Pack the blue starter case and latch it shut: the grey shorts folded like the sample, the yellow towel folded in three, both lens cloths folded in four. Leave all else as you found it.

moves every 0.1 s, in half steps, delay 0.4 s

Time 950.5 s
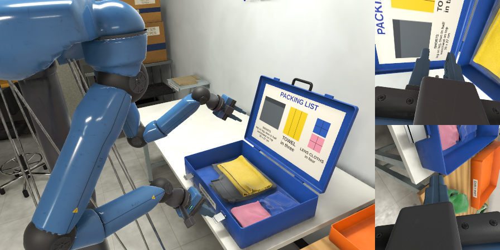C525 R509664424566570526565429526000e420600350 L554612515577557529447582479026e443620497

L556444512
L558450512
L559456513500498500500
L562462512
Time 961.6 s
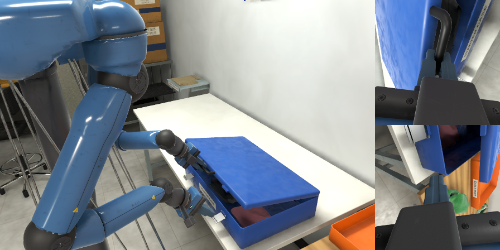C525 R509664424566570526565429526000e420600350 L505659484559577525430564469012e400621506

L493544495
L495538496500502504500
L497526497
L497514497
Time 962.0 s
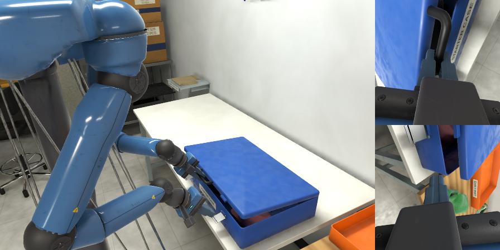C525 R509664424566570526565429526000e420600350 L503672483557579523428561468012e399621507

L499506497501500503500
hold
hold
hold
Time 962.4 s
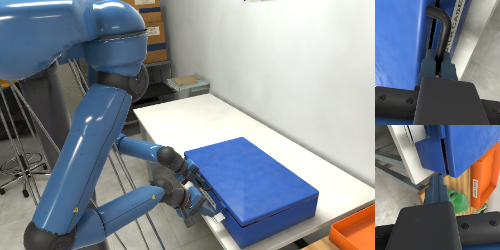C525 R509664424566570526565429526000e420600350 L502679482556580523427560468012e400621506

L499498497
L500500496
L500502496
L499504497
L499504497
hold
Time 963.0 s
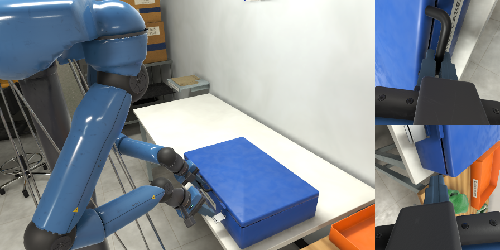C525 R509664424566570526565429526000e420600350 L502679482555580523427560468012e400621506

L499500497499502502510
hold
hold
hold
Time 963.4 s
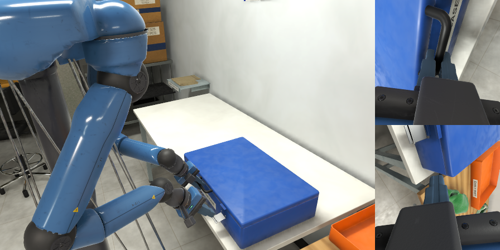C525 R509664424566570526565429526000e420600350 L502681482555580523427560468012e400621506

hold
hold
hold
hold
hold
